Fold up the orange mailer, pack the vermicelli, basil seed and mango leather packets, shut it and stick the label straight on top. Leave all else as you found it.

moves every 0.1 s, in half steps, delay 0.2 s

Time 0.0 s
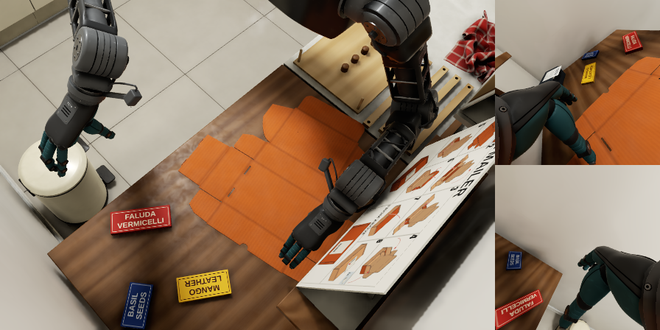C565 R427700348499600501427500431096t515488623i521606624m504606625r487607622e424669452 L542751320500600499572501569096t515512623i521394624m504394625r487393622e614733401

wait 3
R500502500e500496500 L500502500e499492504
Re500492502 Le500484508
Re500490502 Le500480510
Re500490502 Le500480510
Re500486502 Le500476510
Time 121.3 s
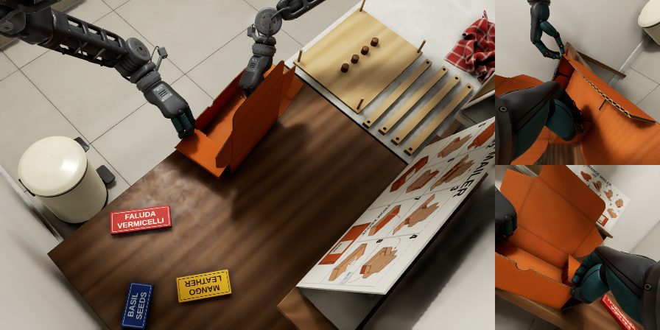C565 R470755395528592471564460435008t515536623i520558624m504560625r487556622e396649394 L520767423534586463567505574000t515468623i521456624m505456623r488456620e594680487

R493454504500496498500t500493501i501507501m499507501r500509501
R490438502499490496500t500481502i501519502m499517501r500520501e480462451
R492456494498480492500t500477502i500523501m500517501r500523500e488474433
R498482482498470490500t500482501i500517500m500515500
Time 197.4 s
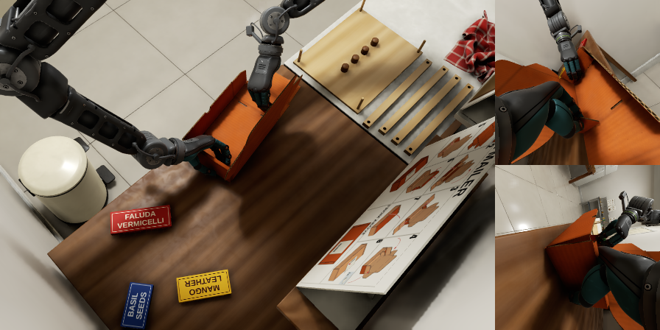C565 R490771375556577469552496585024t515527624i521566625m504567626r487567622e405657369 L522762419529591471552510585000t515463623i520451624m502448625r488444620e594678490

Rt501507498i500496499m500497499 L494510499497510486500i499514493m503512493r500500501
Rt500505499i500497500 L498508499500506490500
Rt500503500i500497500r500498499 L500506500
Rt500502500i500498500 Lt502475489i499515492m500509495r500502500
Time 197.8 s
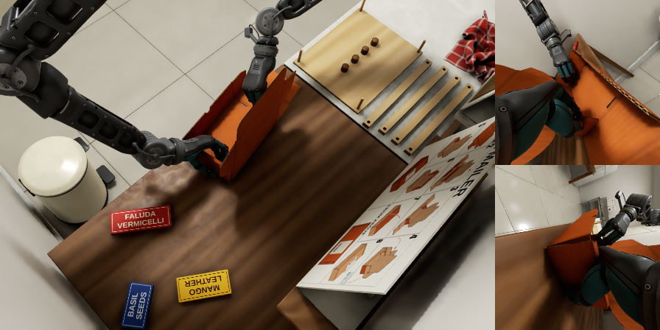C565 R490771375556577469552496585021t515529624i521565625m504564625r487562622e405657369 L521763419534588467558508581000t516462623i520451624m504449625r488444620e592679489

Rt500501500r500498500 L502504500500500500500
hold
Ri500499500 Lr500502499
Rt500504499i500497499m500499500
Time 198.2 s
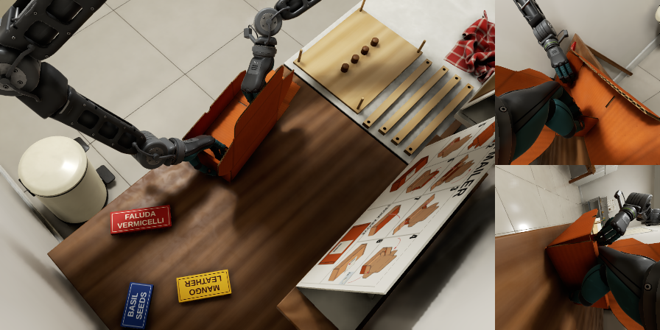C565 R490771375556577469552496585021t515529624i521565625m504564625r487560622e405657369 L521763419535588467559507581000t516462623i521451624m506450625r488446620e592679489

R499498496502500500500t502518495i500490497m500495499
R499496494504500501500t504532486i499481493m501491497
R498494492504498501500t505540479i499477490m501489495
R501492496506498501500i499483492
R501492498506498499500t504535480i500483492m500492497r500497500
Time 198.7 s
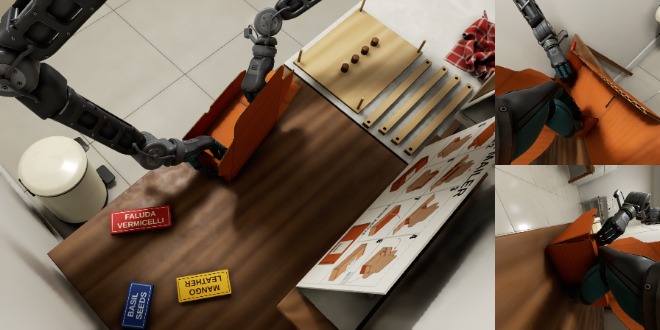C565 R489770374555578470553496585005t516537622i520556623m504557623r487559622e405657367 L521763419535588467559507581000t516462623i521451624m506450625r488447620e592679489

R499492496506498499500i501482492
R499492494506498501500t505535481i502481492m500491497
R500492492506498501500t505535480r501492497
R499496494505496497500
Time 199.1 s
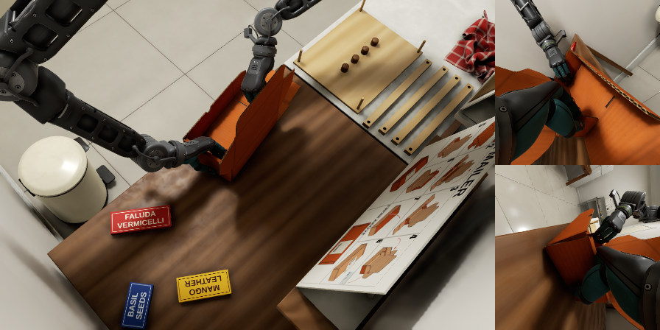C565 R489769373554580473552493585004t515538622i517556623m504557623r487558622e405655364 L521763419535588467559507581000t516462623i521451624m506450625r488447620e592679489

R497498497507494494500m501490495
R497498497507494494500
R499498496507494494500
R500496498507494494500
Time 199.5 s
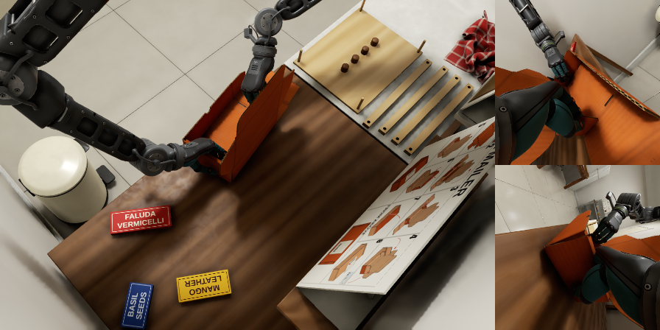C565 R489769372555580477550490586004t515537622i518555623m504556623r487557622e406655363 L521763419535588467559507581000t516462623i521451624m506449625r488447620e592679489

R500496498507494494500
R498498499
hold
R500498498501498496500
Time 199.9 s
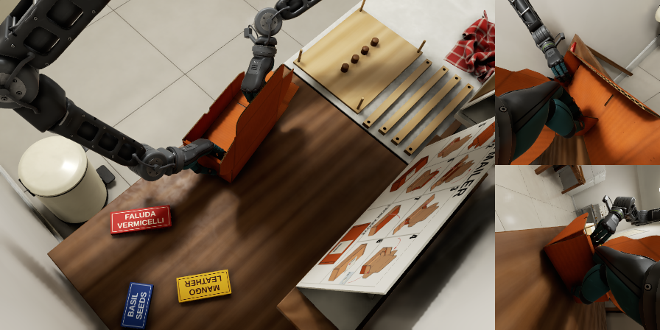C565 R489769372557581482548486587004t515538622i518555624m504557623r487557622e406655361 L521763419535588467559507581000t516462623i521451624m506449625r487447620e592679489

hold
Li499515492r501502500
hold
Rt505535481m500490495r501492496
hold
R500500498t504532483i502483492 Lr500503499
R500506498500498490500t502525489i502488495m501493497r501494497
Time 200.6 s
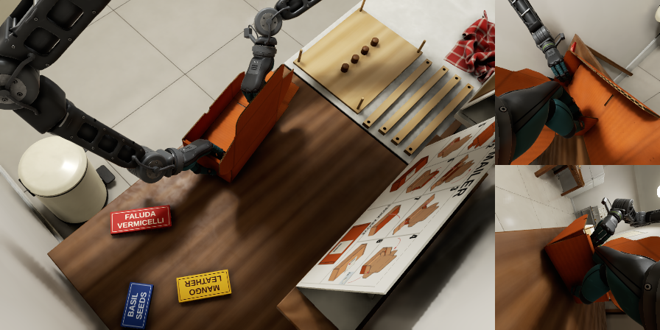C565 R489768372557580483547486587004t515537622i518555624m503557623r487557622e407655361 L521763419535588467559507581000t516463623i520451624m506449625r488447620e592679489

R500512500499496486500t501519493i500492497m501495497r501495498
R498516500498494484500t499515495i497497499m501496498
R498516500498494484500t498513496r501496498
R498522500497496486500t497511496i500498499m500497498r500497499 Lr501504498
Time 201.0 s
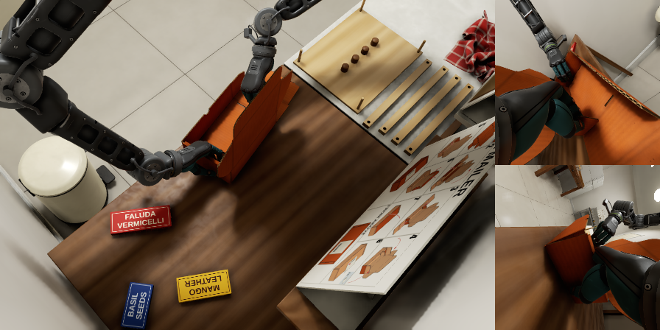C565 R489770372561577484545483588005t517536623i521556624m504556623r487557622e408658363 L521763419535588467559507580000t515463623i520451624m506449625r488447621e592679489

R496524501t500513495i500497498m500499500
R496526501t500512496i500497499m500500501r500498499
R496526501t500511496i500498499
R496526501 Lt503476490
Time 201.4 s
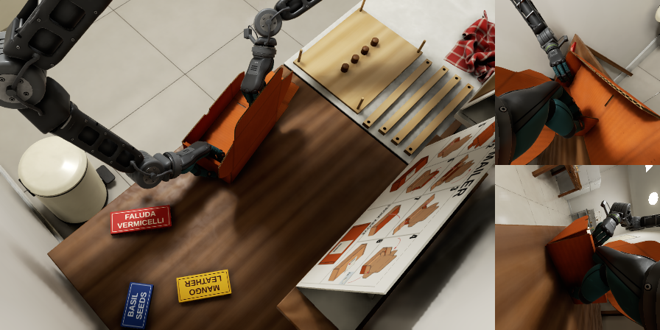C565 R489770372562577485545481587006t517535623i521555623m504556624r487557622e408659364 L520763418535588467559507580000t515463623i520451624m506450625r489448620e592679489

Rt500510497
Rm500500499
R496528501r500498499
Rt500510497i499499500
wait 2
L501500504
hold
Rr501499500
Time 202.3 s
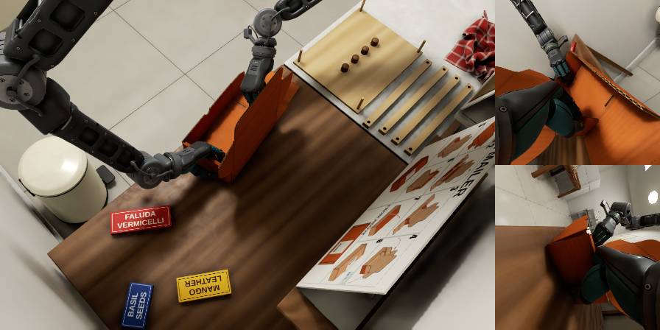C565 R489770372562577485545481587007t516535623i520556624m504557624r487557622e408659363 L520763418535588467559507581000t516463623i520451624m506450625r489448620e592679489

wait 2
Rr500498499
Lt503476490r500505497
hold
Rt501512497i500497499 Lt502483494i500511495m499507497r500503498
Rt501513496m500499500 Lt501495498i500503498m499502499r500501500
Ri500496499 Lt500501500i500499500m500499500r500498501
Lt500503500i498496500m501496500r500496501
Lt500505500i499494500m501493500r500494500
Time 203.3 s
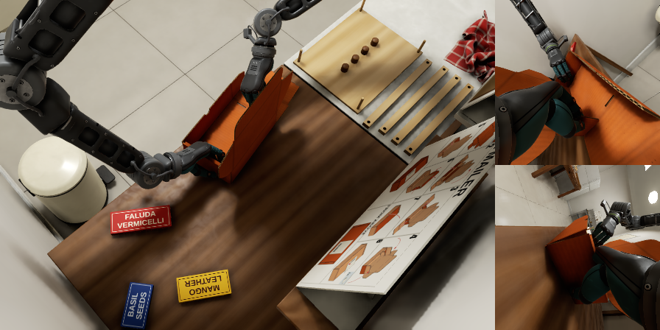C565 R489770372561577485545481587006t516535623i520555624m504557624r487557621e408659363 L520763418535588467559507581000t516464623i522451624m506449625r488448620e591679489

R498526500 L500500502t500514500i500481501m501481501r501489500
Ri500496498 Lt499511500i500484501m499485500r500489501
Lt499506501i501488501m498490500r500489501
Lr499494501
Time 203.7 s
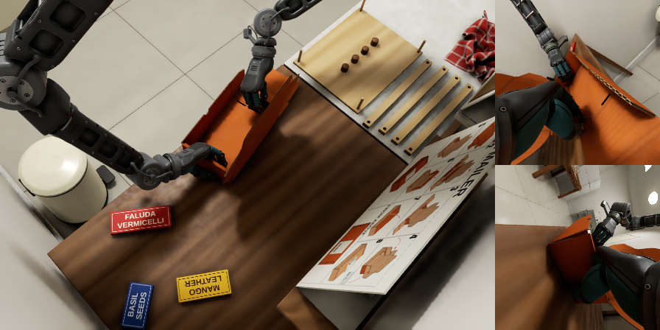C565 R489771372562577486544481588005t515536623i520556624m504557624r487557622e408659363 L520763418535588467559507581021t516473624i520438624m507436626r488439621e591679489

hold
Lm499500500
hold
L499492506t500506500i500493501m499493500r500492500
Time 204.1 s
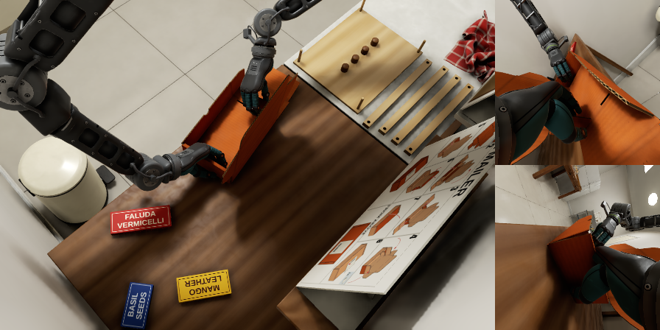C565 R489771372562577486544481588005t515537623i521557624m504557624r487557622e409659363 L520763418535588467559507581030t515476625i521431625m505431625r488431622e591679489

L489458513t500507500i500492501m500492500
L476430520499496502500
L467434516496488507500
L465458507493478512500
